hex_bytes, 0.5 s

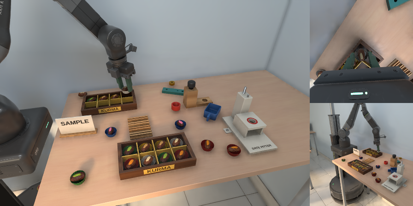R -137 418 711, 8 99 12, 83 -1 -55, 41. Base. Camera 1286, -1 58 81, 100 2 0

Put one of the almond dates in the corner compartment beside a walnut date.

7EB7F687A800800800A7B800800800
